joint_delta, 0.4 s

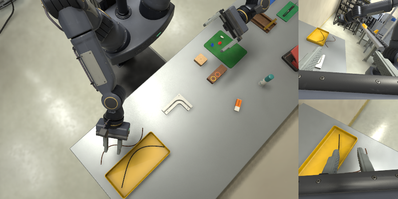R joints -6 17 -31 107 103 -28 90, 488 -494 1019, 42 -56 -71, -80 -60 0, 38. L joints 8 32 -3 96 62 89 72, 457 84 1114, -10 -99 -7, -93 7 37, 110. Torso joints 517. Camera 621 -423 1814, -22 20 -96, 69 72 -1

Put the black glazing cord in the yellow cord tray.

R475403515562505476431500 L500501500499500500500500
